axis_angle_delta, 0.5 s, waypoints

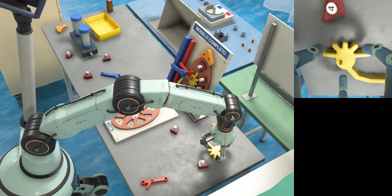R 620 -113 32, 1 1 -100, 21 98 1, 79, tips 0 -48 147, 41 24 146, -41 24 146. Base. Camera 194 -767 1104, 14 67 -73, 98 -20 0

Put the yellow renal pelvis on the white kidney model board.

position: 0.0 0.0 -1.1; rotation: -0.49 -0.76 0.43 0.1; gripper: 5.3; thumb: 0.0 1.5 0.0; index: -1.2 -0.7 0.0; middle: 1.2 -0.7 0.0
base: 0.0 0.0 0.0
